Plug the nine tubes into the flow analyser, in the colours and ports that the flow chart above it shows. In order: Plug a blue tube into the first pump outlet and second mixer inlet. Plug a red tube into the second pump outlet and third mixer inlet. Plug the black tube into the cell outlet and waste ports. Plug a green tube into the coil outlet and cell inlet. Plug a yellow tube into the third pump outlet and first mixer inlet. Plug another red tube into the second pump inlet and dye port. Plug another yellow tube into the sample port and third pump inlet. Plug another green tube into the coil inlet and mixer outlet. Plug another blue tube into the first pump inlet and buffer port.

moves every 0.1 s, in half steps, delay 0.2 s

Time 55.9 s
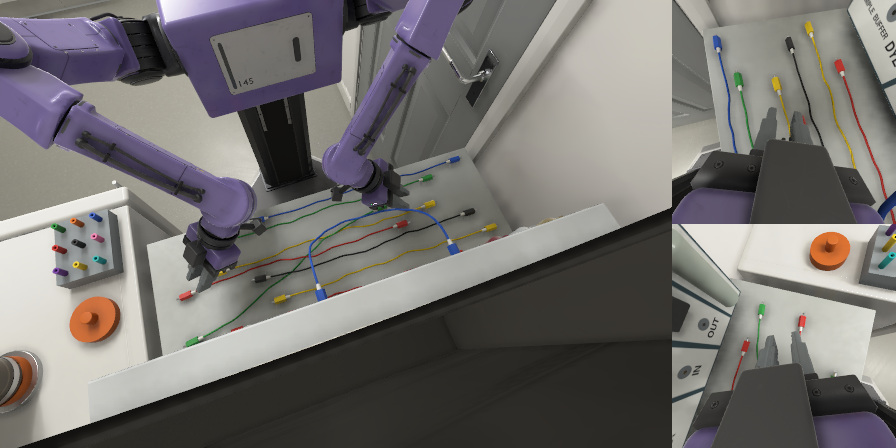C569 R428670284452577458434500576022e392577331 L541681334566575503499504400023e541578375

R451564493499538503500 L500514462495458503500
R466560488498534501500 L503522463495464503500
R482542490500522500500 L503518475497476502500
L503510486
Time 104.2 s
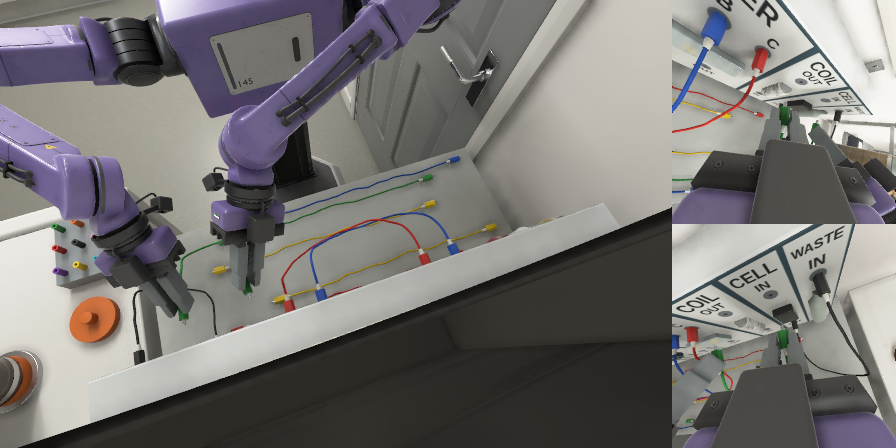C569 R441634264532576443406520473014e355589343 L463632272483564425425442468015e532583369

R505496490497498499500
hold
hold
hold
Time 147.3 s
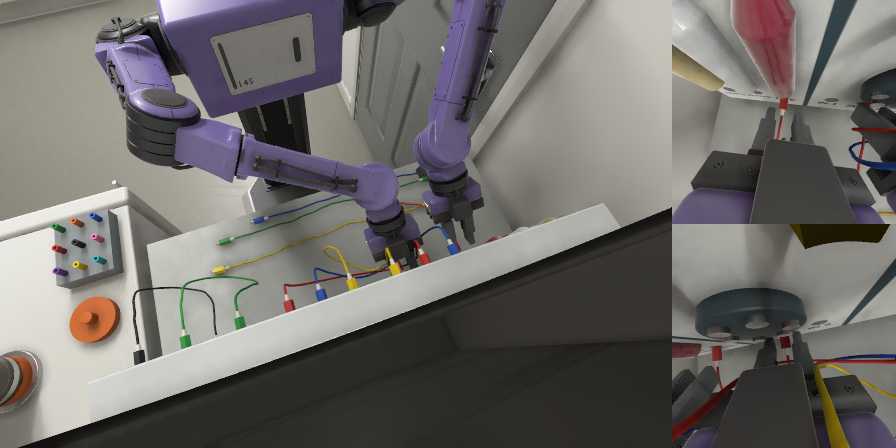C569 R536669286535575444407521469025e438601327 L564663303535576445407520469025e553567397

R479456534500504500500 L500498507500496500500
R468444565501510502500 L506496520498488501500
R462444593502516503500 L512496535497482502500
R457452615502522503500 L523498544497476502500
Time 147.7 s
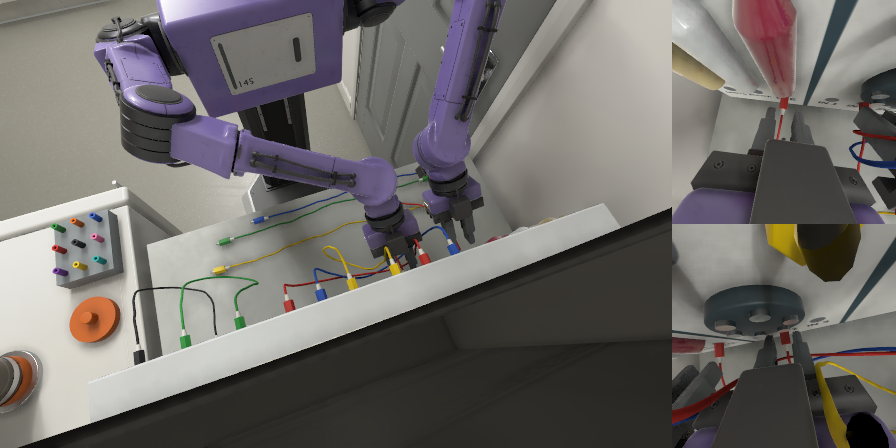C569 R534665290535575444407521470025e435595328 L564663303535576446407520468025e553567398

R452456623502524503497 L533506548497472502497
R447462626502526503500 L536510546496470500500
R439466624503528505500 L538516545496468500500
R426476620503532505500 L534518547496466500500
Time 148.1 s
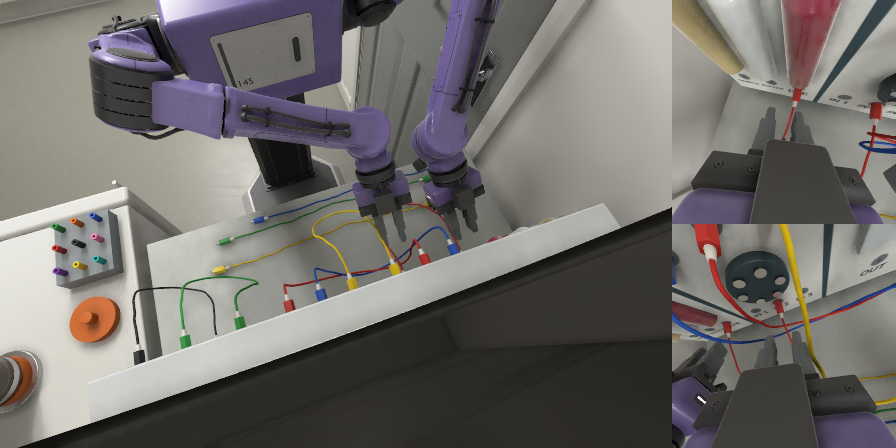C569 R527656308527576441404520482022e434583334 L568663311542575449413518455022e553565401

R412486612503536508500 L531520549497462502500
R395502597503542508500 L522524550495458503500
R383514576504546510500 L513526546495454503500
R371528551505550508500 L501528542494454502500
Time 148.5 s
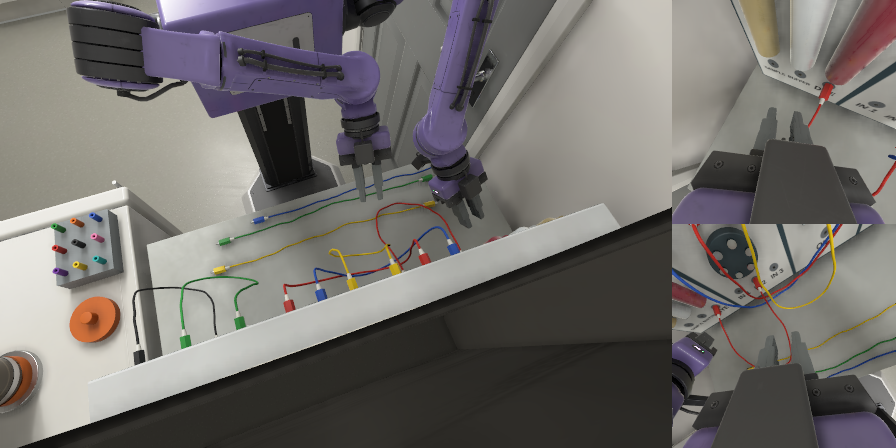C569 R514652328514577438402518500022e433575341 L574666319551575457424516437022e553565401

R366536528505550508500 L494528539494452502500
R362542506505550508500 L487528536494454502500
R360542491503550508500 L484526534495454503500
R361544474503550508500 L480526532495456503500
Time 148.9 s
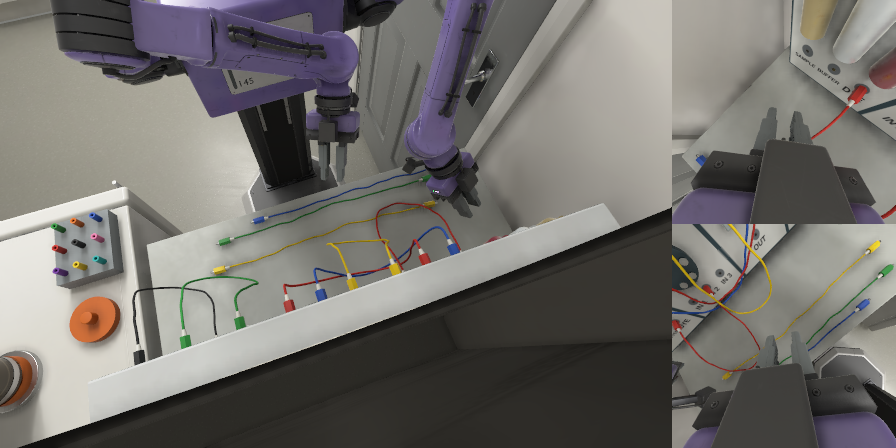C569 R493657336494579439405513527022e428572341 L574671326560574469444512418022e550566396

R362544464503550508500 L479524530495456503500
R366544449505550508500 L475524528495456503500
R371544442505550508500 L474522526497454502500
R380542429505550508500 L471520525495454503500
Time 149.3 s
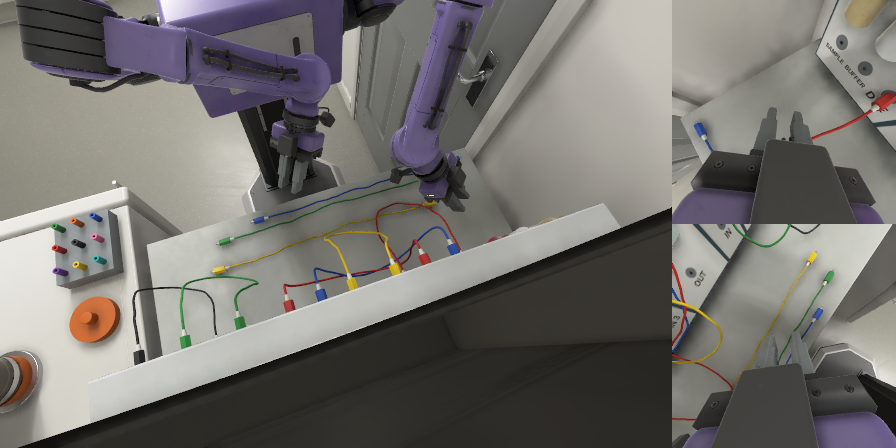C569 R470664332474579445416510553022e418573335 L571675332565574484467508406022e548568390

R388542419503548508500 L470518524494454502500
R399542410503548508500 L468516520494454502500
R409542404503548508500 L467514519494454502500
R420544399503546508500 L468518513495454503500
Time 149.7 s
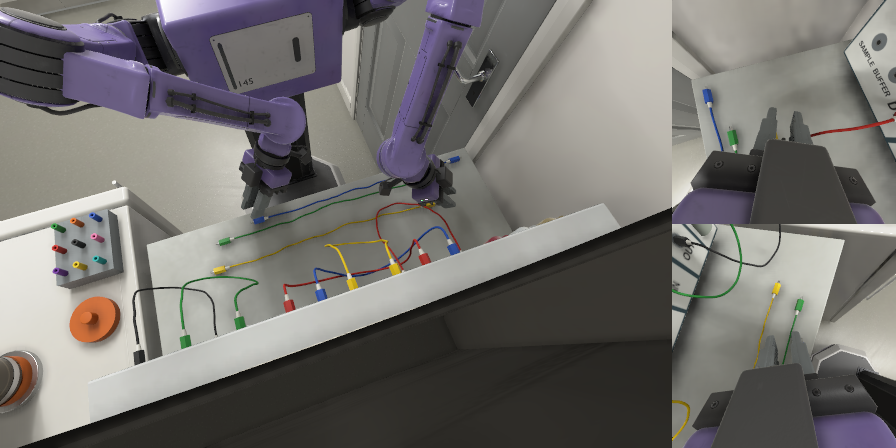C569 R450671320456579457434505575022e407577330 L566678336566575499493505400022e546571385

R433546398503544508500 L470522509495454503500
R452548412502538506500 L478528499495458503500
R471546431500532504500 L487532494497466502500
R485534457499520503500 L496524493497478502500
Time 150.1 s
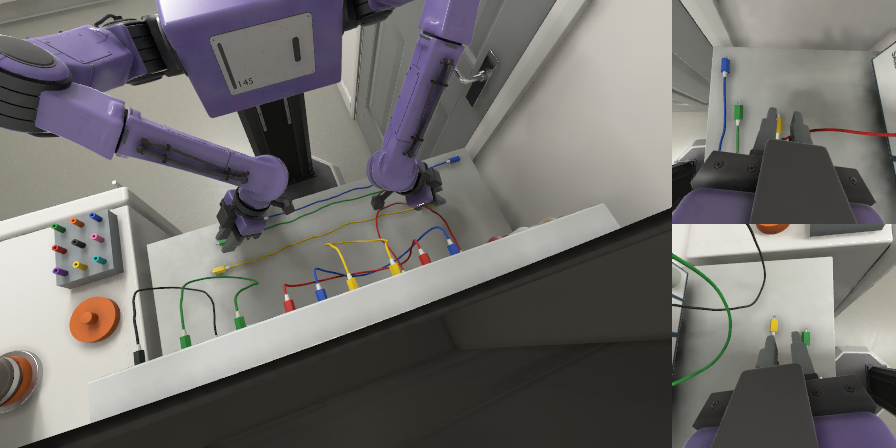C569 R437678303443577472456501590022e403584325 L560681338563576515521502402022e545576380

R494518480501510502500
L500502500
hold
hold
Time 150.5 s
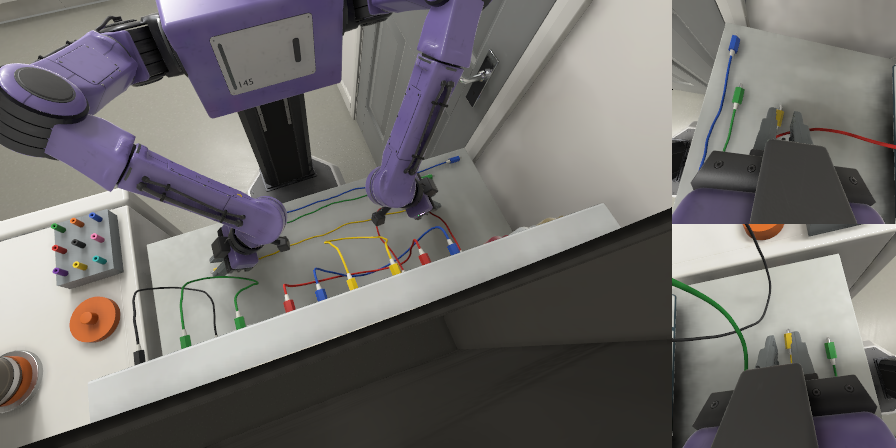C569 R434684296439577479467499594022e405588323 L559685337560577521533500406022e545579377

hold
hold
L498498501
R500500500 L499496506
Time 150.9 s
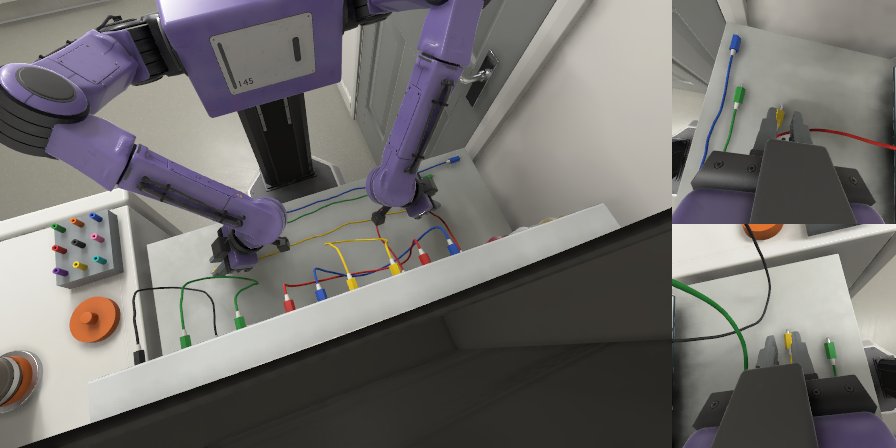C569 R434684296439577479467499594022e405588323 L559685337560577521533500406022e545579377

R502500499 L498494508
R501502497 L498494508
hold
hold
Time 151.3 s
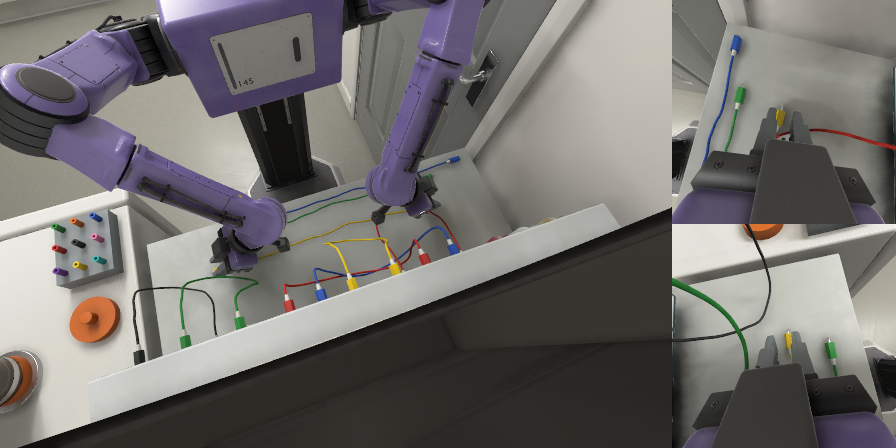C569 R434684296439577479467499594022e405588323 L559685338560577521533500406022e545578378

hold
R496518505497504499500 L497516502502510499500
R493536511497506499500 L494534502501518497500
R493546511 L495544503501518497500
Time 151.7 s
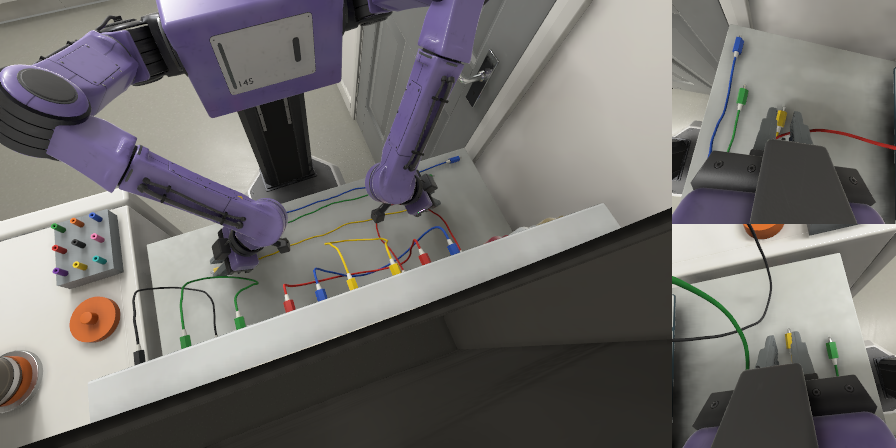C569 R434684295439577479468500595022e405588323 L559685338561577521532500405022e545578378

R494540506500504500500 L497540499500512500500
R498526501 L500526500
R500516500 L500516500
hold
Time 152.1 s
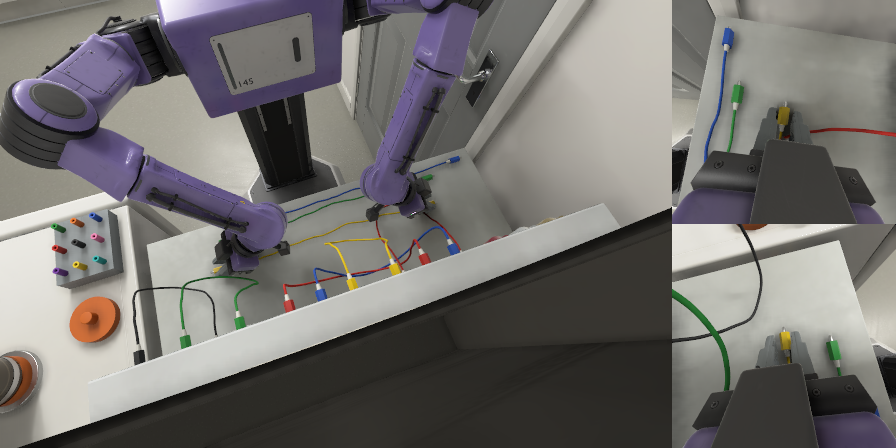C569 R433692297439576481470500596022e406593321 L558691338563576516524500403022e545582375

L500502500
hold
R500500500500500500487 L500500500500500500487
hold
hold
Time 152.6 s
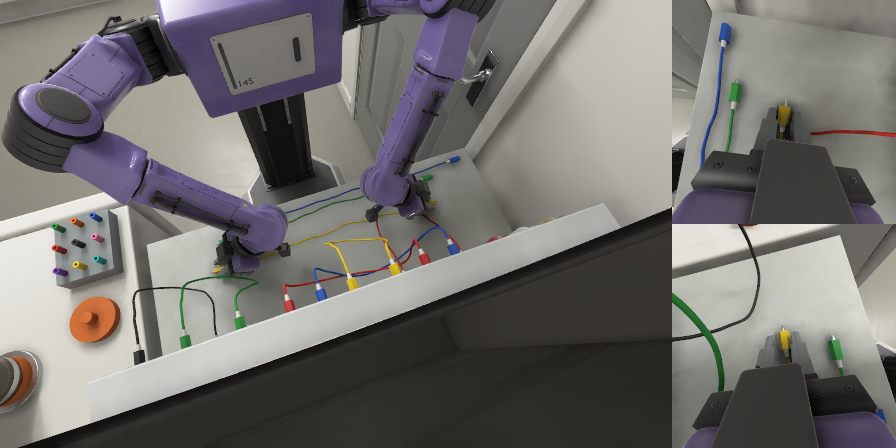C569 R433692297439576481470500596022e407593320 L558692338563576516524500403022e545582374

hold
L500500500500500500494
R498500501500500500494
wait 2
R500500500
hold
R501486502500496500500 L501488502500502500500
R504464507500492500500 L501466502502506499500
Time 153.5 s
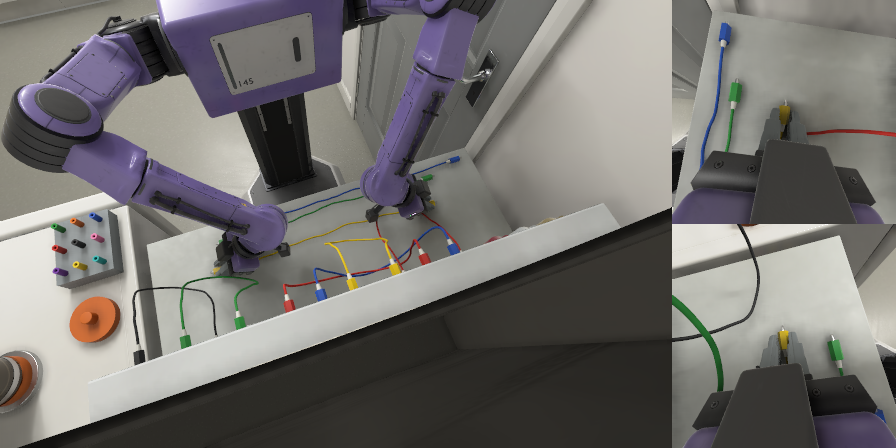C569 R433692297438576481471500596014e407593320 L558692338563576516524500403014e545582374

R509438522500484500500 L503448501503514498500
R518422548500476500500 L506442501507526496500
R528420575500468500500 L508450502510534494500
R540424590500462500500 L511462503512540493500e481462526
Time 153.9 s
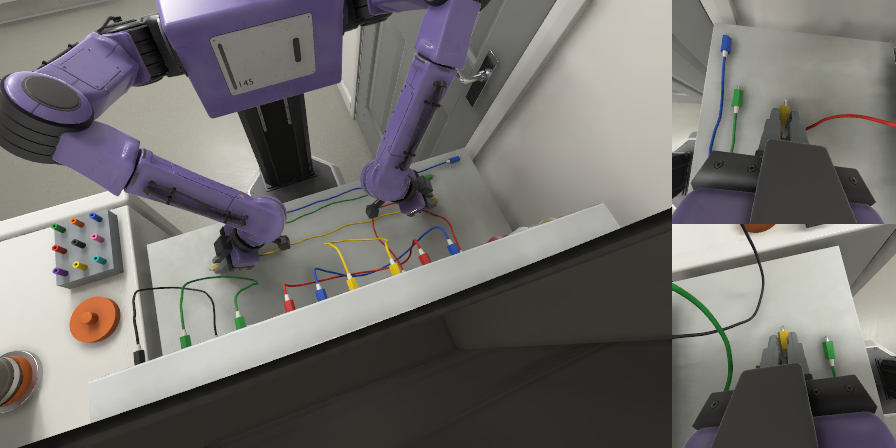C569 R434684300440577476463500593014e405587323 L559686338564576512517502401014e544577378

R554432596501460502500 L513472501512540493500
R562436595501460502500 L516480499510540494500
R575440590503460501500 L517484497510540494500
R587442582502458499500 L518486495510540494500
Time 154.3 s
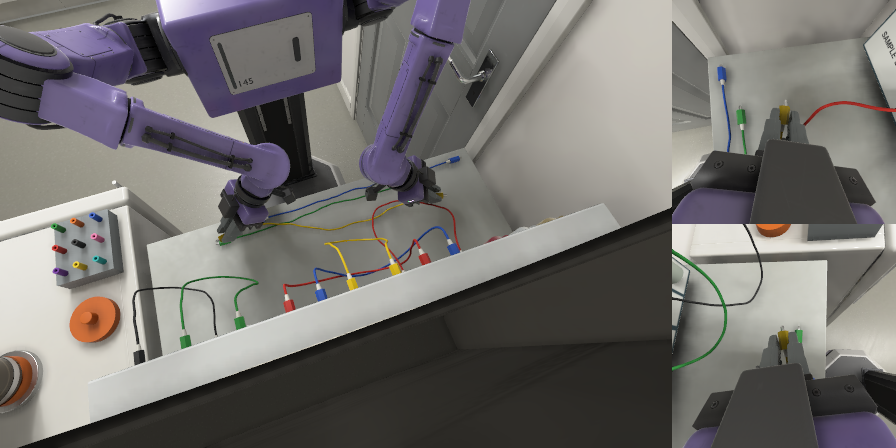C569 R442672315448577463443501582014e406577330 L561680339569572501493508401014e542571382

R600444572502458499500 L520486494510540494500
R610446558500456500500 L522488491510538494500
R618448544500456500500 L525488487511538495500
R627450529500456500500 L528488485511536495500
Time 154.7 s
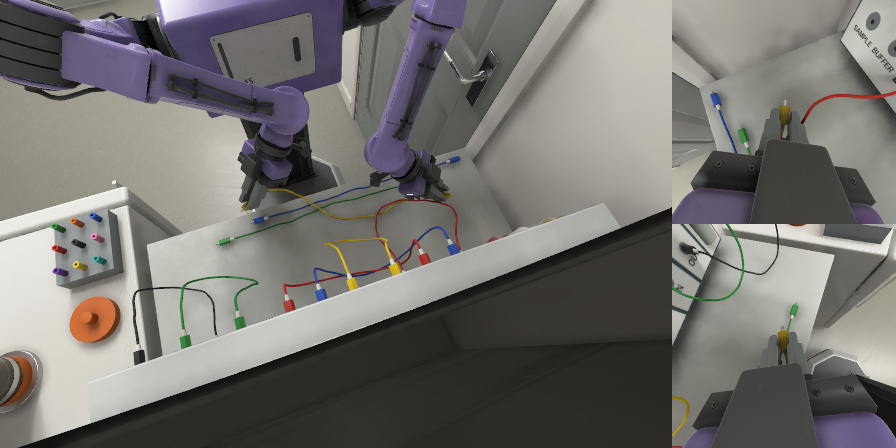C569 R458662328458577451424500565014e415571337 L564677338570570489471515406014e541568386

R631452512502456499500 L530488481511538495500
R634456496502454499500 L534488479510538494500
R632462473502452499500 L538488474510540494500
R627468451500452500500 L540488470510542494500
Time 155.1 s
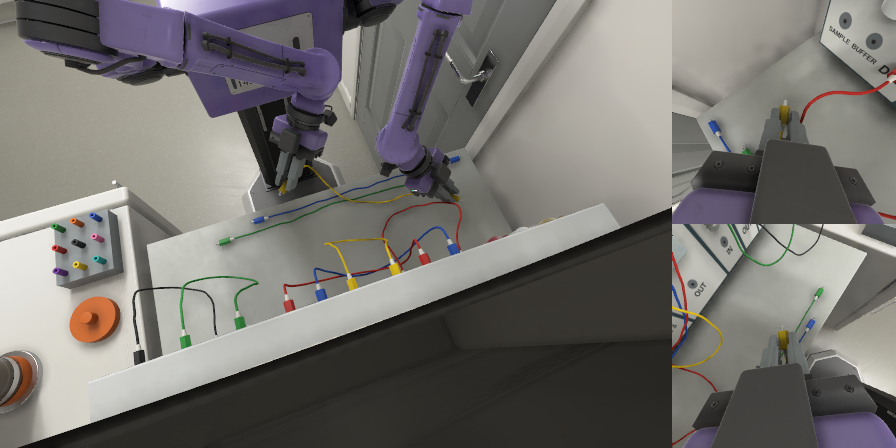C569 R480654332472577442410500543014e425569343 L569676335569569478451522416014e543566390

R617478426500452500500 L544488468510542494500
R604486406499452498500 L544488465510542494500
R587496391501452497500 L543488463510540494500
R571504380501454497500 L542486462510540494500
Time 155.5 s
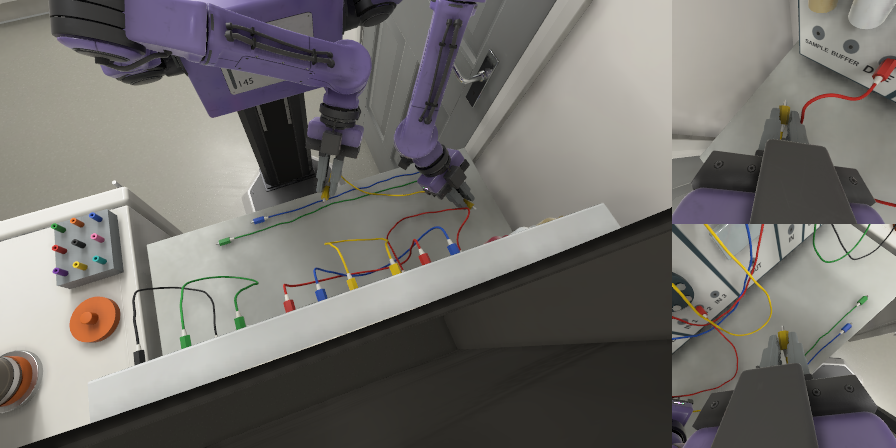C569 R500649322488577437401499517014e431572343 L577674330564569466433529432015e546565393

R558516374501454497500 L541488460510540494500
R547528371499456498500 L540488458510538494500
R542544379499458498500 L538492452510536494500
R537562389499462498500 L537492446508532495500
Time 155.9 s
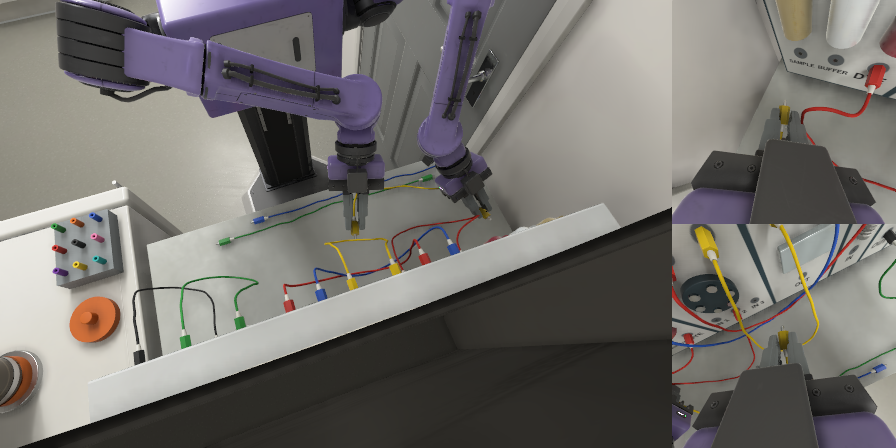C569 R511651302506577437400500490014e430578335 L584672323557569456420535451015e549565396

R534574415499468498500 L531494445507528496500
R530580443499476498500 L525496449505520497500
R534572471500484500500 L517498459503514498500
R540560492 L510498470
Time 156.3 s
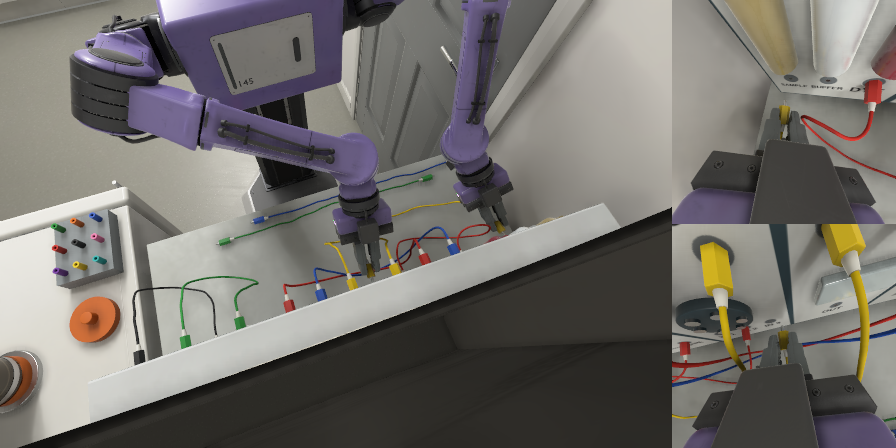C569 R518662286519577439404500471014e430589328 L590671314551570450414540468015e551568394

R537542503 L505498482
L504498491
R509510504499500498500
hold
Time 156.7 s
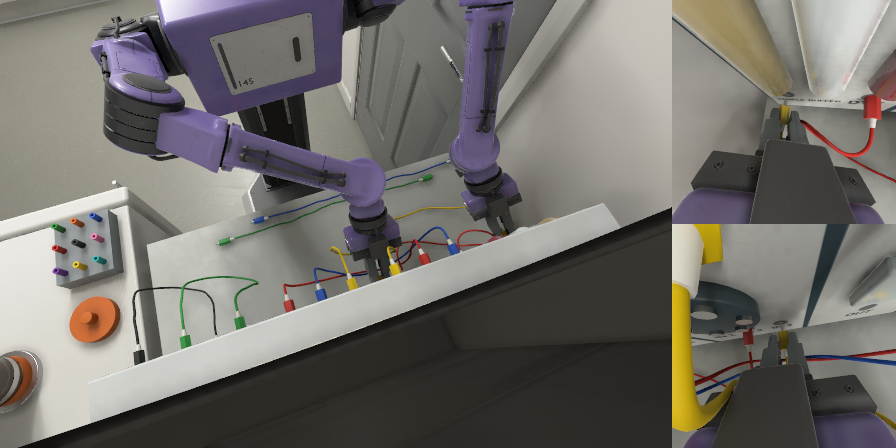C569 R524670286521577440405500467014e435595328 L591671310550570449413540471015e551569391

hold
hold
hold
hold
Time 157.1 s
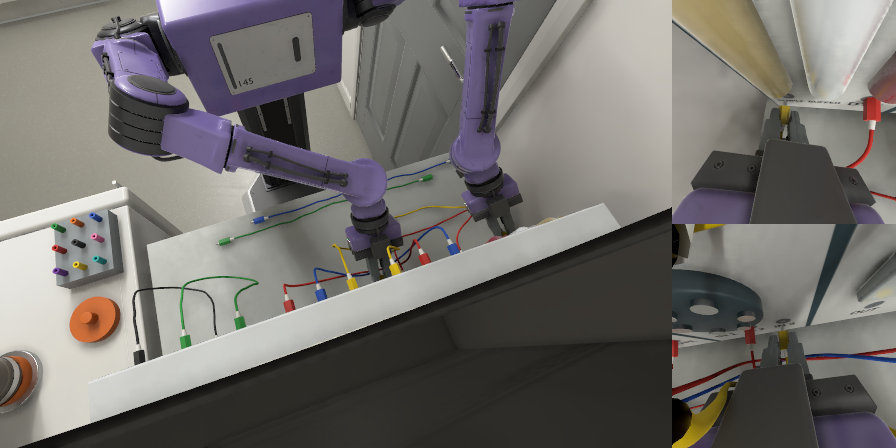C569 R524671286521577440405501467014e435596328 L591671309550570449413540470015e551569391

hold
hold
L500500500508498502500
L502500496517494504500e455496474
L503500493521494508500
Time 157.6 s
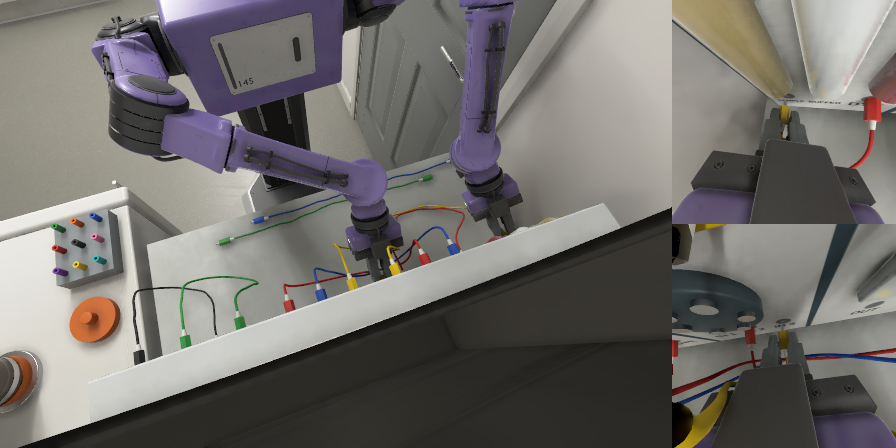C569 R524671286521577440405500467014e435596328 L591671310550570449413540470015e550569391

L499500491521494508500e483506480
L500500488516496507500e503510489
L504500483
L507500477500500500500
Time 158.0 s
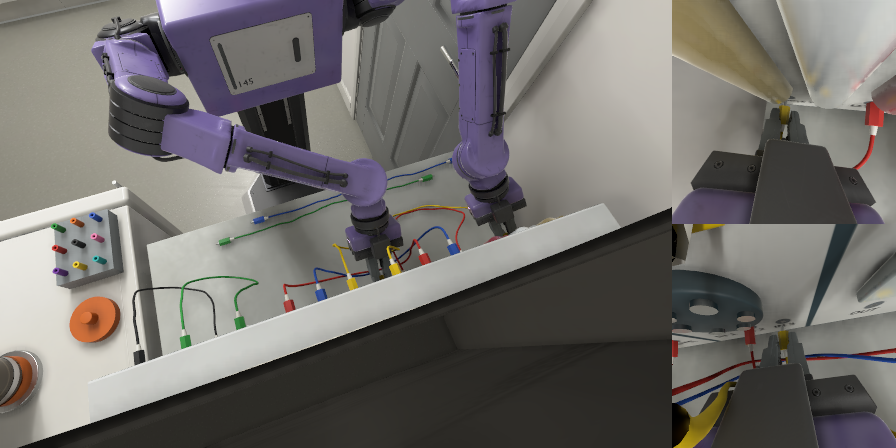C569 R524671285521577440405501467014e435596328 L592671308549577459413540472015e545569387

L510500470496502498500
R499500498 L515500460493504497500
L517500452493504497500
L516500454
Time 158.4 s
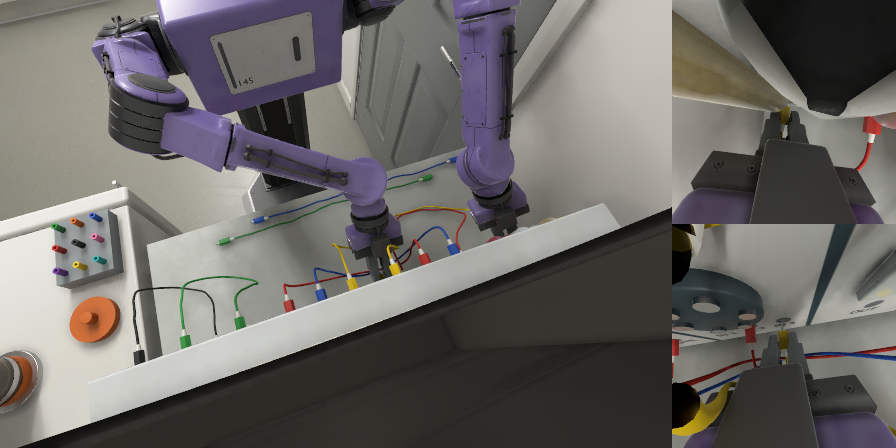C569 R524670286521577440405500467014e435596328 L592671307549578462413540472015e547571386

R503506489 L513498456
R501508487 L511498458
hold
L510498463491506496500
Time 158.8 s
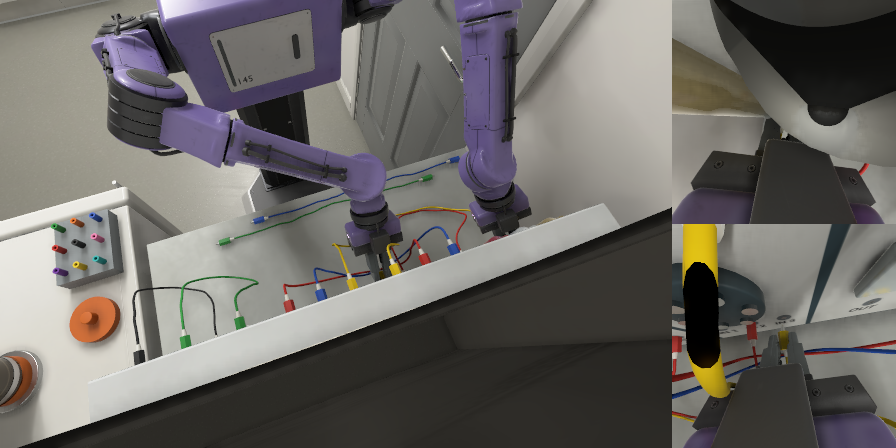C569 R524670287521577439406500467014e435596328 L593671306548579462413540472015e548573385

hold
hold
hold
L504498481497502499500
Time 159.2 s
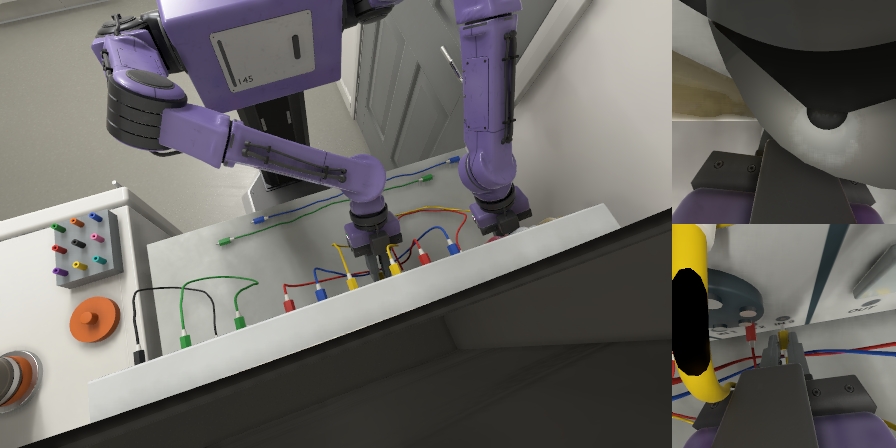C569 R523670287521577439405500467014e435596328 L593671305549578461413540472015e547573384

R504506491 L501498494499500498500
L500500500500500500500
L499500503
L497500502
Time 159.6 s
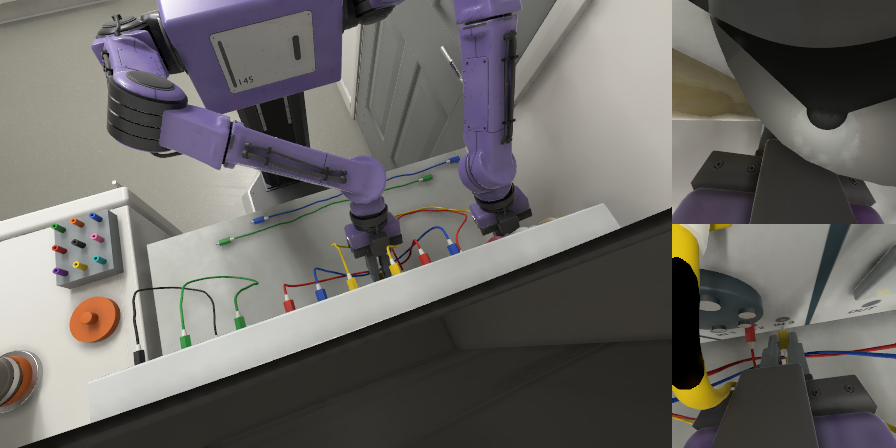C569 R524670286521577440405500468014e435596328 L593671305549578461413540472015e547571385

R501500502 L499500503500500500511
R502500499
R500498496 L500498504
R500498488
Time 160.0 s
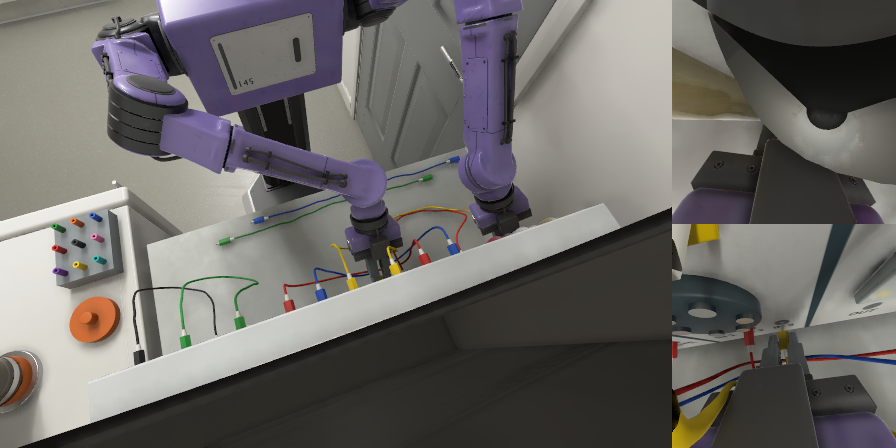C569 R524670285521577440405500468014e435596328 L593671305549578461413540471026e547571385

R503500482
R503502472497502499500 L497500499
R506502465 L496498500
R507502455494502499500 L490490506
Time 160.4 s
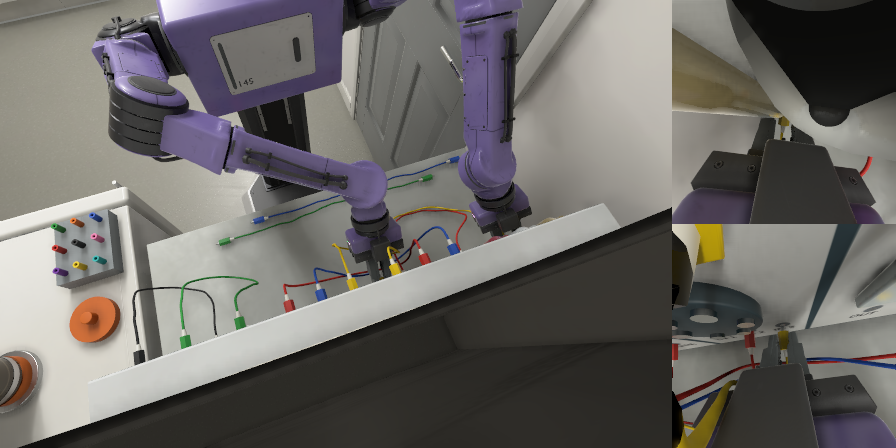C569 R524670284521577440405500468014e436597327 L593671306549578461413540471026e547571386

R509502447492502498500 L484480515
R506502454 L474470523e479466530
R507502455 L474468526e477462535
L484480515503500501500e482472528
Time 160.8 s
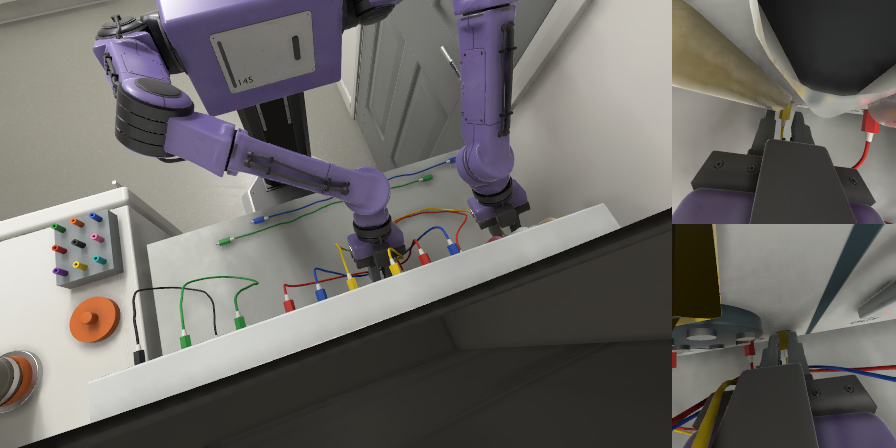C569 R525670282520577440405500468014e437599327 L591668309549578460413540471026e545568389

L495494503
R507502458
hold
hold
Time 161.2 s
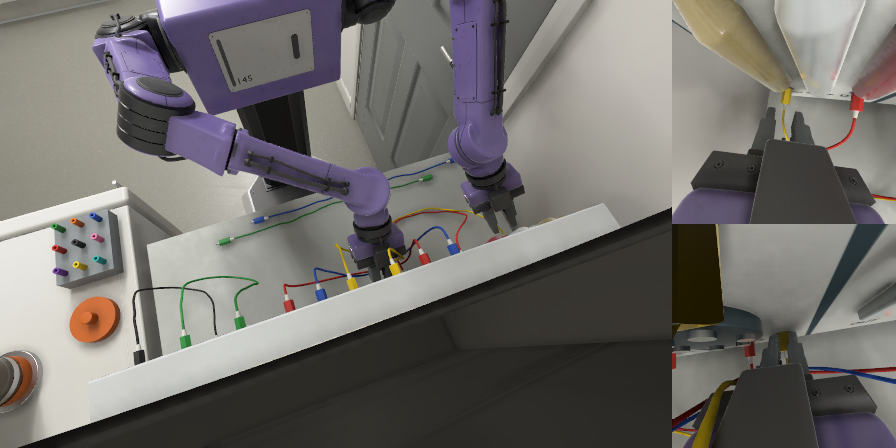C569 R525670281520577439405500468014e437599327 L587663313549578461413540471026e543564392

L503508489
hold
L503510486
L504512483
L504512481
L504512481
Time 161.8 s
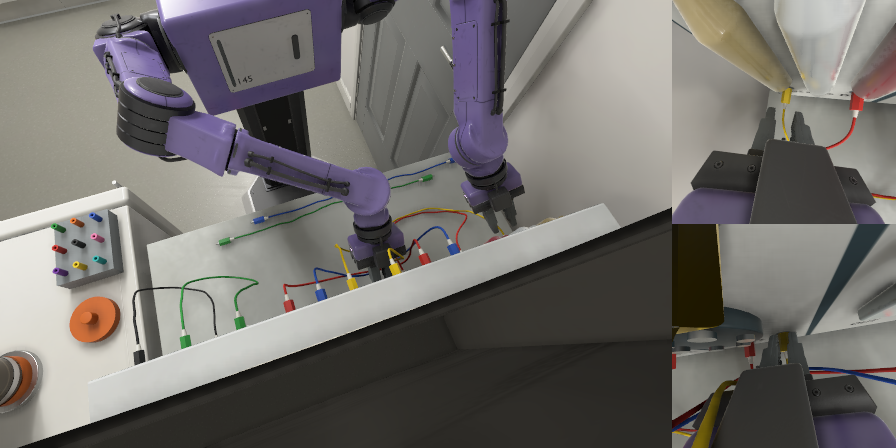C569 R525670281520577439405500468014e437599327 L587663313549578461413540471026e543565392

hold
hold
hold
R503500475496500498500
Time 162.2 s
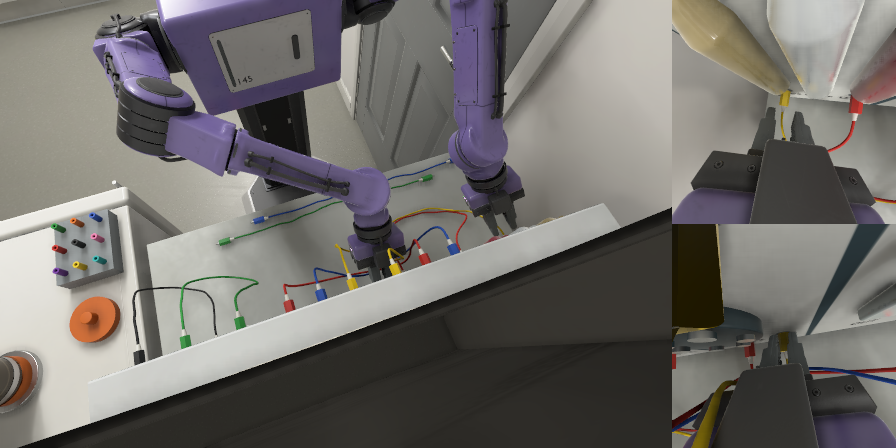C569 R525670281520577439405500468014e437599327 L587664312549578461413540471026e543565391

R501500490498500501500
R499498498500500500500
R499498503
R499498503500500500500
R499498503500500500511
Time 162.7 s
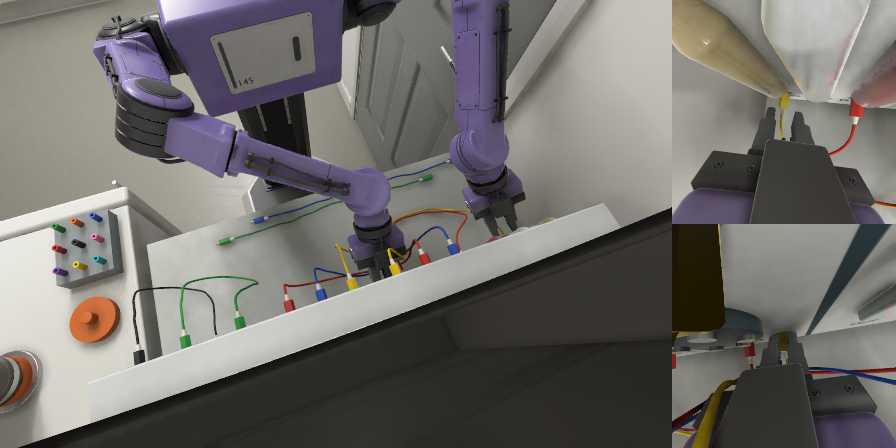C569 R525670281520577440405500468014e436597327 L588665310549578461413540472026e543565391

hold
hold
hold
hold
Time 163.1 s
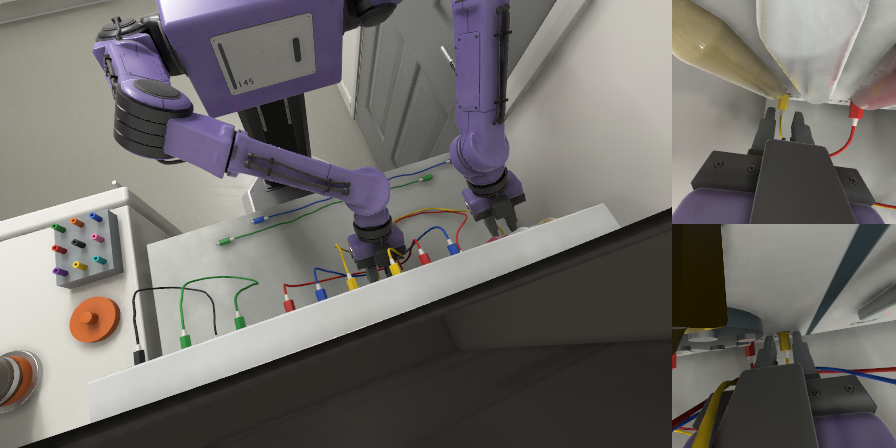C569 R525670282520577440405500468025e436597327 L588665310549578461413540471026e543565391

hold
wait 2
R498496504
R493478516500502500500 L499498503
R487456536500504500500 L497498507498496501500
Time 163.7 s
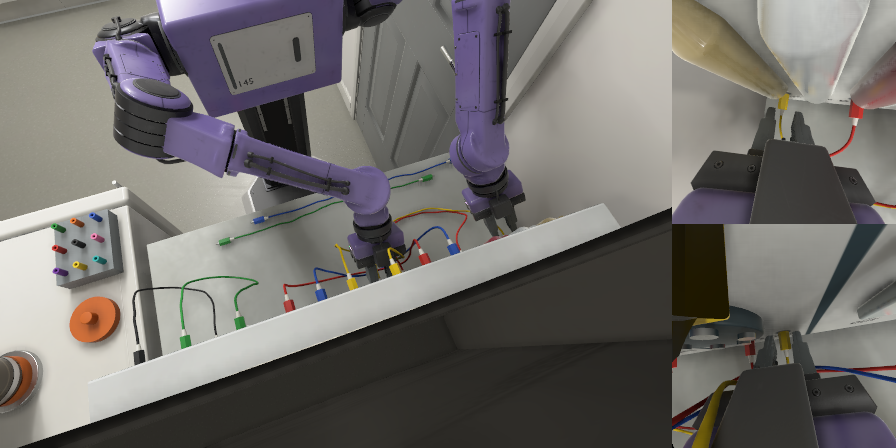C569 R525670282520577440405500468025e436597328 L588665310549578461413540471026e543565391

R479442565500514500500 L495496518496486500500
R472440594500524500500 L491496531491476501500
R464446612500532500500 L491498539490466499500
R461450622501536502497 L493504542488462500497
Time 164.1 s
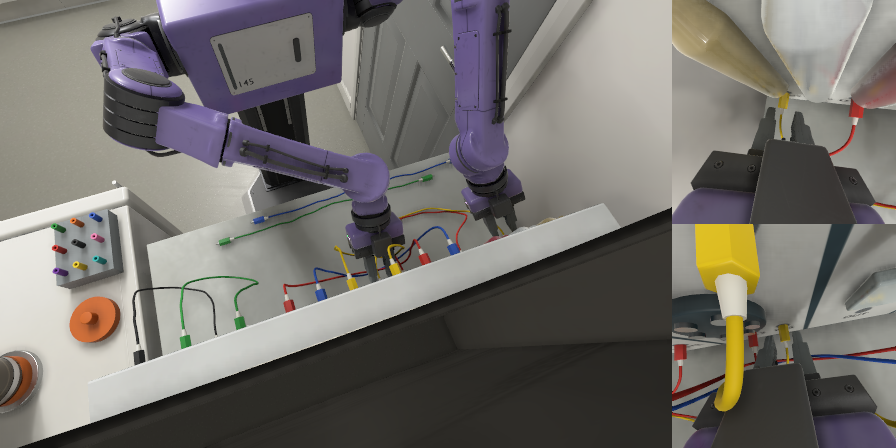C569 R522663288518577439404500472025e434589330 L587665312550578462414539467026e541564391

R457456627501540502500 L494510544488460500500
R451464625501542502500 L496516545487458501500
R442478626501544502500 L492518548487456501500e455500486
R434492620501544502500 L485522552485456502500e457502484
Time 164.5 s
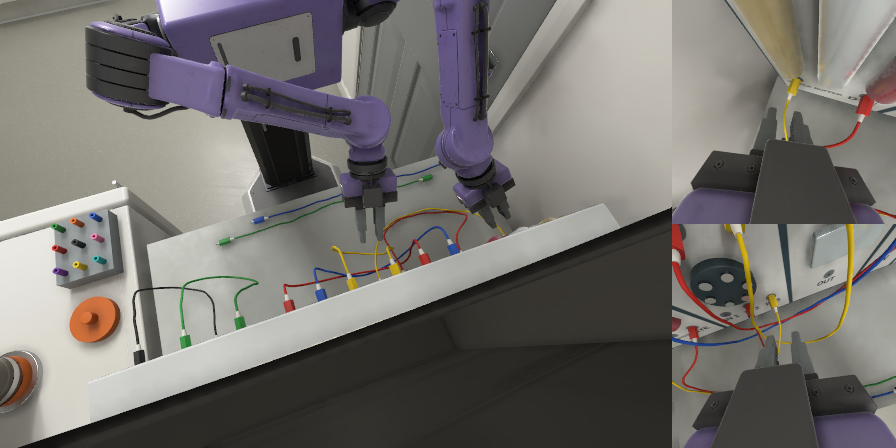C569 R515655309505577437400500492022e436579339 L586666319558576469424536447023e533563390

R421510607501546502500 L479522556485454502500e456502487
R409524588501548502500 L472522558485454502500e461500491
R397536562501550502500 L468522558488454503500e464502492
R388542540498550501500 L464522558488454503500
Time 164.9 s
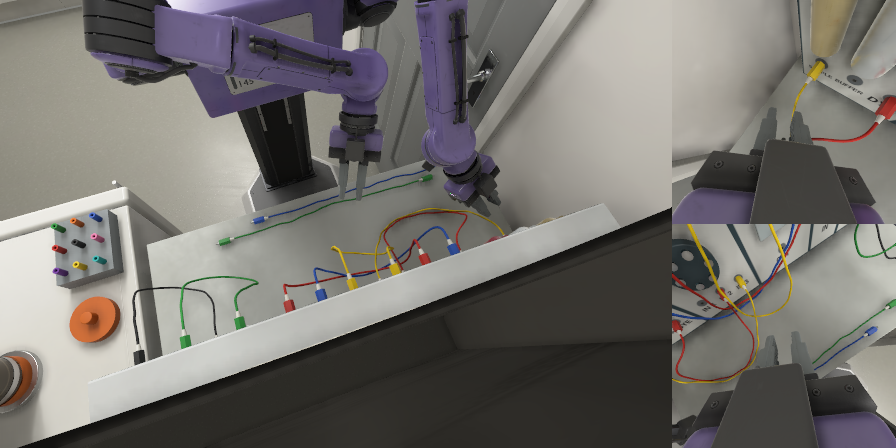C569 R504654328489577437402500518022e437574345 L584669328564574478440529425023e526563387

R382546515500550500500 L461522558488454503500
R377546500501550502500 L460522556487454501500
R374546485501550502500 L458520553487456501500e497500499
R372546474501550502500 L457520551487456501500e507500500
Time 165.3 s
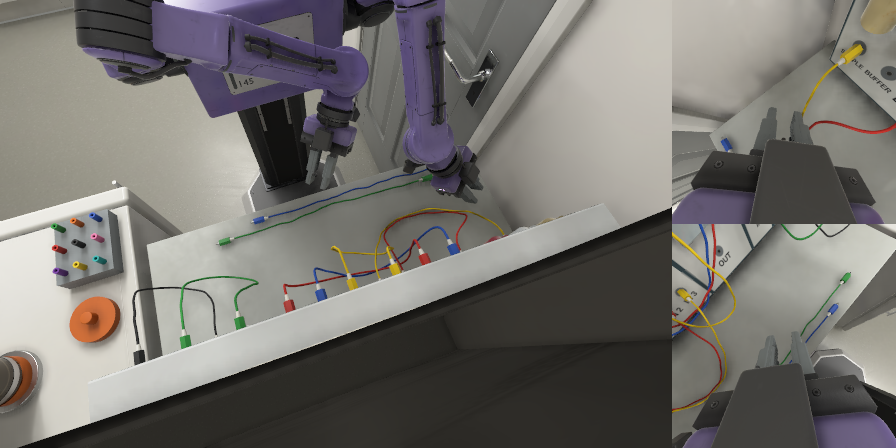C569 R485661335471577443411500545022e433574342 L577673338567574490463522410023e521563386

R373544464500550500500 L457518551485456502500e508500502
R376544457500550500500 L457518551485454502500e496502498
R379544454501548502500 L457518548487454501500e492502495
R379546451501548502500 L455518545488454503500e493504493
